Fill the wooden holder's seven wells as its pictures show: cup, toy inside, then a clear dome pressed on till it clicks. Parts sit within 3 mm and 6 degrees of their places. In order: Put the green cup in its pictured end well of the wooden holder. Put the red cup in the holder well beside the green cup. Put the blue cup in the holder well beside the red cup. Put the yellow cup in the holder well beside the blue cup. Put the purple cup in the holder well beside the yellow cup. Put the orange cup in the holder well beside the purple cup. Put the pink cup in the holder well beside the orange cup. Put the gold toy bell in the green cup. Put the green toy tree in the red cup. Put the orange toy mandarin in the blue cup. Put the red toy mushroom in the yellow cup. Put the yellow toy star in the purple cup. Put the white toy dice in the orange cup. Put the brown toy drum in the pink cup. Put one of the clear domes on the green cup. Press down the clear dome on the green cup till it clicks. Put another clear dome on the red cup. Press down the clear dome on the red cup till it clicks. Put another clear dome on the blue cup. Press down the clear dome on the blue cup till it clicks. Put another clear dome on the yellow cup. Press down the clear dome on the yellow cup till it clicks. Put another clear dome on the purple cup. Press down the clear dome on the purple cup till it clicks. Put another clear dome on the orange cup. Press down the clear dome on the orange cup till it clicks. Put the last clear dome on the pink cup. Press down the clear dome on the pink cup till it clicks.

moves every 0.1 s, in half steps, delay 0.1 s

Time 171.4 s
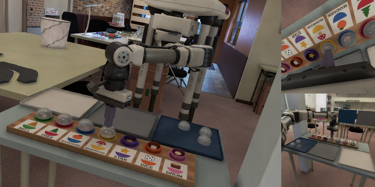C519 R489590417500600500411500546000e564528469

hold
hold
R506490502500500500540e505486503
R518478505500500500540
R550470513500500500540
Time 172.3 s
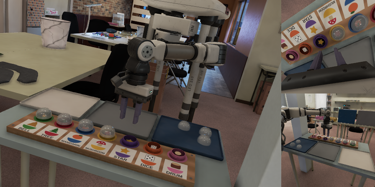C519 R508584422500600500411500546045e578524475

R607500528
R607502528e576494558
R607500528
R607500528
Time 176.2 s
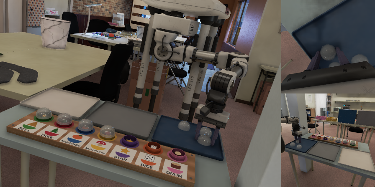C519 R578602439500600500411500546050e623534519

R496466499
R479442492
R458430483e480458469
R432438472
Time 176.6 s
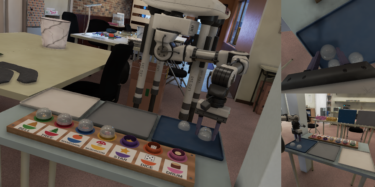C519 R576595439500600500411500546050e622531518

R410456464
R398478461
R397490460e443494421
R396496457e439492426
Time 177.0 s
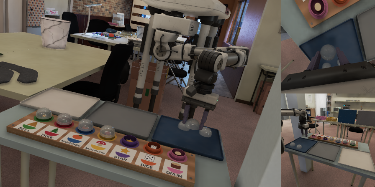C519 R559585432500600500411500546050e614525505

R396498457e434496427
R395500458e430500432
R395502458e425502436
R396506457
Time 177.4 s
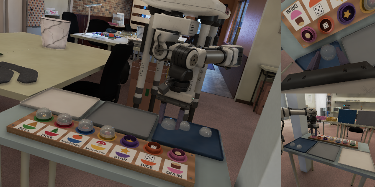C519 R536584423500600501411500546050e599524488

R399510459
R412518465
R431524474
R458526483
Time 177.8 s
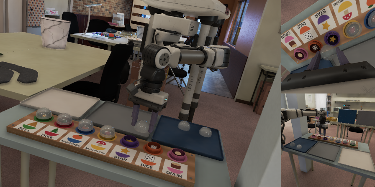C519 R514587415501600501411500546050e581527476

R481522492e481508489
R495514497e495502497
Re500498500
hold
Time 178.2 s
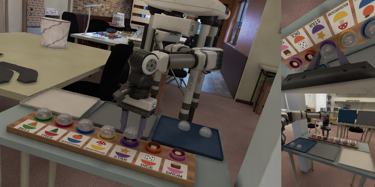C519 R508591413501600500411500546050e576529473

R500500500
hold
hold
R500508500500500500496
R499516502500500500509
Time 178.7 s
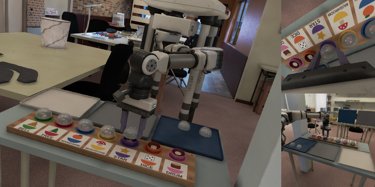C519 R508591413500600500411500546050e576529473

R499516502
R500510500
hold
hold
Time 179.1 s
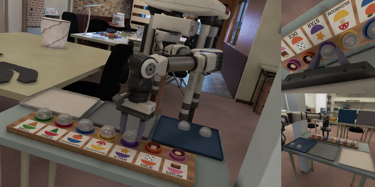C519 R508594413500600500411500546050e576530473

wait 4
R502502501
R500504503
R499504502
R500504500
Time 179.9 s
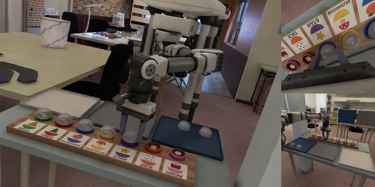C519 R508595413500600500411500546050e576531473

hold
hold
hold
R500500500500500500510
R500500500500500500507
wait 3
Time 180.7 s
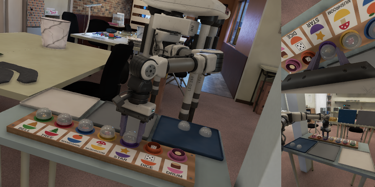C519 R508595413500600500411500546056e576531473

hold
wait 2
R500480500
R500464500500500500460
R500464500500500500460
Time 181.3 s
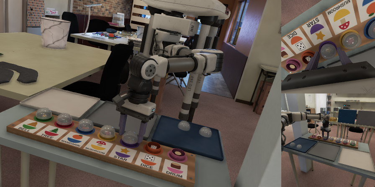C519 R508594413500600500411500546057e576530473

R500476500500500500460
R500490500500500500467
hold
R500500500500500500482
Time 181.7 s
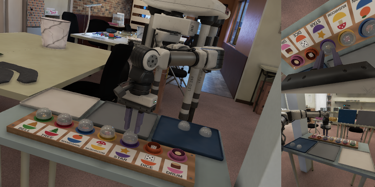C519 R508588413500600500411500546017e576528473

hold
hold
hold
hold
R500506500
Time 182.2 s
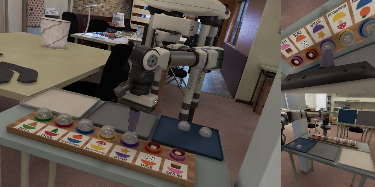C519 R508588413500600500411500546000e576528473

R500510500e498498499
R500510500
R500506500
hold
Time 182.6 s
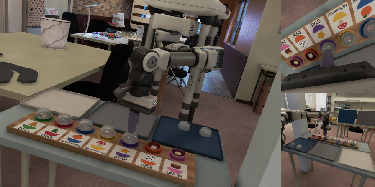C519 R508589413500600500411500546000e576528473

hold
R500516500
R500528500
R500534500
R500540500
R500540500
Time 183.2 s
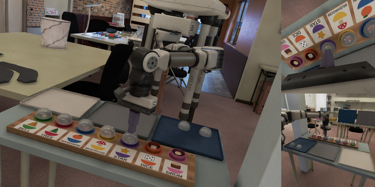C519 R508590413500600499411500546000e576528473

R500538500
R500526500
R500514500
R500508500
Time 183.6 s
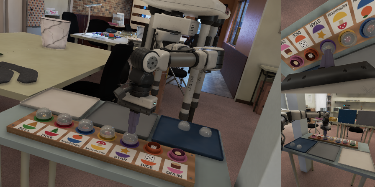C519 R508590413500600499411500546000e576529473

R500504500
hold
hold
R502492504
R511478512500500500540e513478509
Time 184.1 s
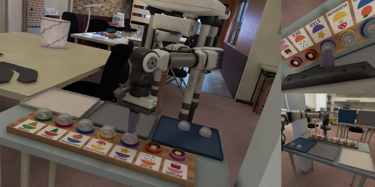C519 R508590413500600500411500546000e576529473

R534470531500500500540
R557472552500500500540
R569482565500500500540
R573490570500500500540e580488556
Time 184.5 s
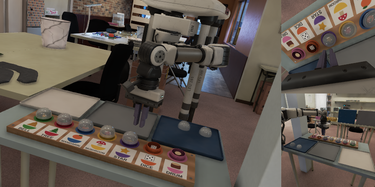C519 R515584419500600500411500546018e585525478

R576496573501500498527e579484565
R576498573e577494568
R576502573e573498573
R576502573502500501500e569496580
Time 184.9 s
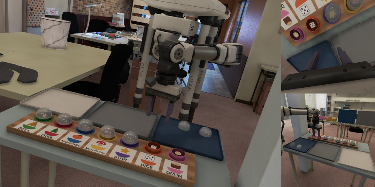C519 R532583435501600499411501546059e602523492

R576502573e564502583
R576504573e559504587
R577510571e552504590
R574516569e548508595
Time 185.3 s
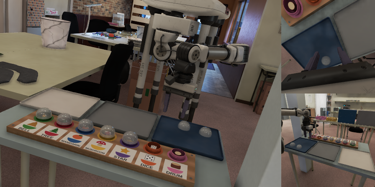C519 R548583450500600499411500546059e617523510

R562526558e536516578
R547534545e525516562
R528534527
R512526511
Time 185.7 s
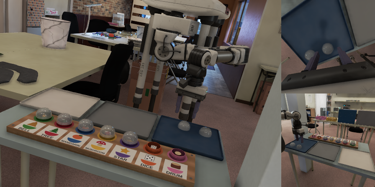C519 R562589462500600500411500546059e625525528

R503514502
hold
R500500500
hold
hold
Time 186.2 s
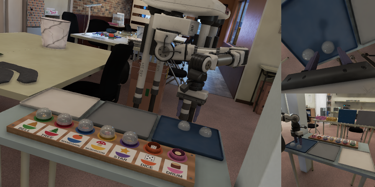C519 R563592464500600500411500546059e626527530

R500512500
R500524500500500500497
R500532500
R500534500
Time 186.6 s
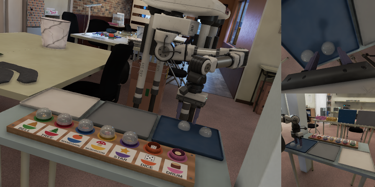C519 R564595464500600500411500546059e626528530

R500530500
R500524500
R500514500
R500508500
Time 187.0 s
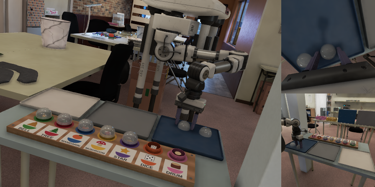C519 R563601464500600500411500546056e627532529

hold
hold
R500500500500500500497
R500500500500500500496
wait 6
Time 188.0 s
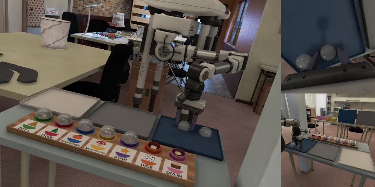C519 R563602464500600500411500546056e627533529

R500500500500500500497
hold
R500500500500500500497
hold
hold
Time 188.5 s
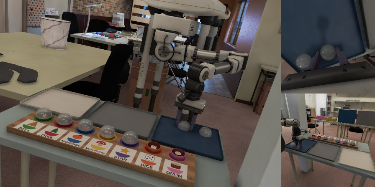C519 R563602464500600500411500546049e627533529

hold
R500486500
R498468496
R490446486e490466483
R480434469
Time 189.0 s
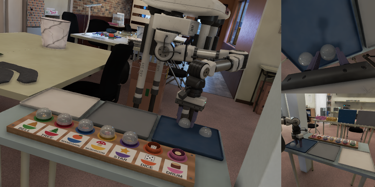C519 R563597463500600500411500546048e626531529

R466440447
R454456429
R448474417e456484413
R447486415e450488414
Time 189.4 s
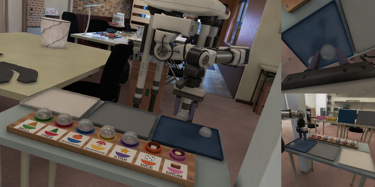C519 R555586451500600500411500546048e621525517

R446494413e445498415
R446498413e443504421
R446502413e439506426
R447504415e432510426
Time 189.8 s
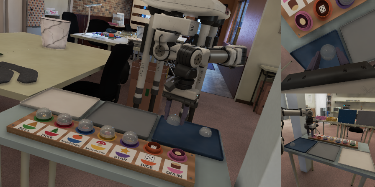C519 R543585432500600501411500546048e609524499

R447506415e430510432
R448512417e427510437
R455520427
R465528442
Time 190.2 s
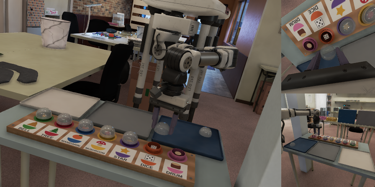C519 R531586415500600501411500546048e594526484

R481526465
R491522484
R499514494
hold
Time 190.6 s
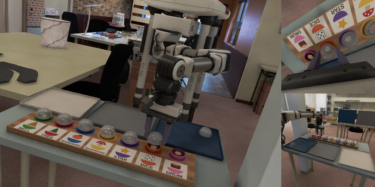C519 R527591408501600501411500546048e585530478

hold
hold
hold
R500508500500500500496
R502516501500500500509
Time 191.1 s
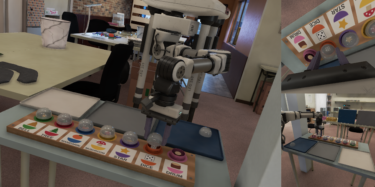C519 R527592408501600500411500546048e586530478

R502516501
R500510500
hold
hold
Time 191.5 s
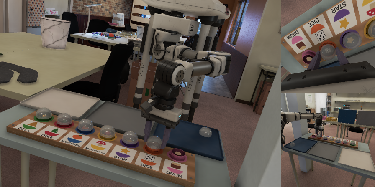C519 R527595408500600500411500546048e586532478

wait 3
R500502500
R500504500
R500504500
R500504500
hold
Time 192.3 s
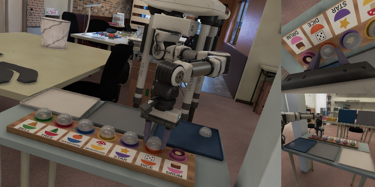C519 R527595408501600500411500546049e586532478

hold
hold
R500500500500500500510
R500500500500500500508
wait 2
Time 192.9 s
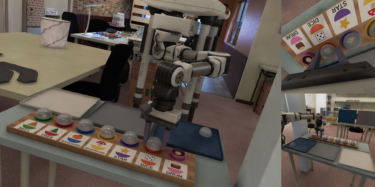C519 R527596408501600500411500546053e586533478

hold
hold
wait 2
R500480500e500482503
R500462500500500500460
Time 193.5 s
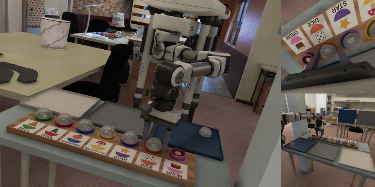C519 R527595408500600500411500546057e586533478

R500462500500500500460
R500476500500500500460
R500490497
R500498500500500500471
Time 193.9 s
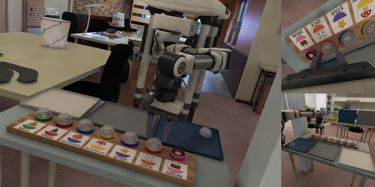C519 R527588408501600500411500546035e586528478

R500500500
R500500500500500500486
hold
hold
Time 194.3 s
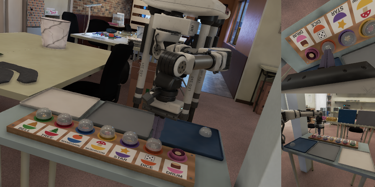C519 R527588408501600500411500546000e585528478

hold
R500502500
R500506500
R500510500
R500510500
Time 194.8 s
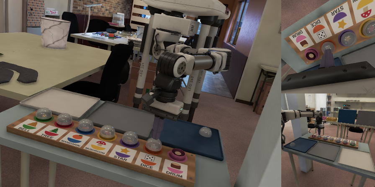C519 R527589408501600500411500546000e585529478

R500506500
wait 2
R500518500
R500528500
R500534500
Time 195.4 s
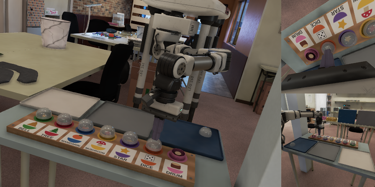C519 R527589408500600499411501546000e586529478

R501540498
R500540500
R500538500
R500526500
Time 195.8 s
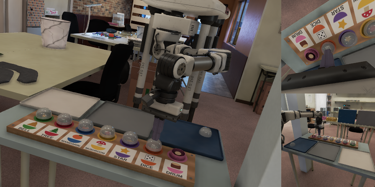C519 R527590408500600499411501546000e586530478

R500514500503500500500e497496498
R500508500
R500504500
hold
